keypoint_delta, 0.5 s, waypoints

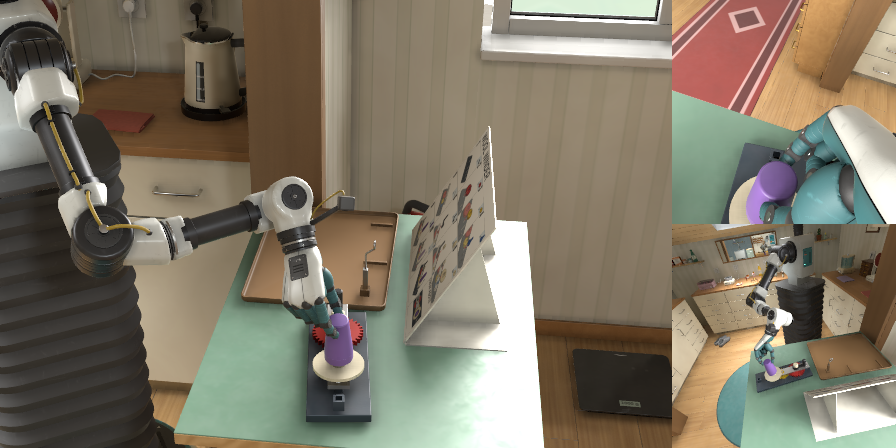R 1 985 1369, 43 90 4, -16 12 -98, 20, tips 14 22 124, 14 69 125, 7 45 62, -10 43 56, -22 42 51. Base. Camera 1130, 0 50 87, 100 0 0

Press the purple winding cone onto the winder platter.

R500503513498503474503497503t502521495i503481494m500499501r500500500l501499501 B500500500
